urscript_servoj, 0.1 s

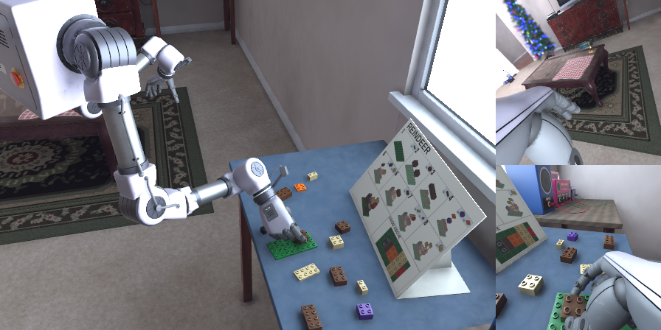R joints -11 16 87 -33 -81 149, 344 -524 771, 45 -33 -83, -61 -79 -2, 14, tips 13 26 124, 22 66 125, 5 45 63, -12 43 56, -28 40 51. L joints 18 -1 96 140 104 -98, 520 274 865, 12 1 -99, 4 -100 0, 96, tips 15 12 123, 26 -105 124, 5 -106 125, -16 -106 122, -40 -102 103. Torso joints 493. Base. Camera -391 -1037 1664, 58 56 -59, 68 -73 -2
servoj([-0.1883, 0.2719, 1.5130, -0.5733, -1.4058, 2.6074]) # right
rq_move(218) # right
set_thumb([0.013, 0.026, 0.124]) # right
set_index([0.022, 0.066, 0.125]) # right
set_middle([0.005, 0.045, 0.063]) # right
set_ring([-0.012, 0.043, 0.056]) # right
set_little([-0.028, 0.040, 0.051]) # right
servoj([0.3114, -0.0212, 1.6679, 2.4448, 1.8188, -1.7143]) # left
rq_move(0) # left
set_thumb([0.015, 0.012, 0.123]) # left
set_index([0.026, -0.105, 0.124]) # left
set_middle([0.005, -0.106, 0.125]) # left
set_ring([-0.016, -0.106, 0.122]) # left
set_little([-0.040, -0.102, 0.103]) # left
set_torso([0.493])
set_base([0.000, 0.000, 0.0000])

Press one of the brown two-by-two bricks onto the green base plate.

servoj([-0.1859, 0.2604, 1.4856, -0.6214, -1.3900, 2.6411]) # right
rq_move(255) # right
set_thumb([0.019, 0.049, 0.117]) # right
set_index([0.020, 0.044, 0.117]) # right
set_base([0.000, 0.000, -0.0002])
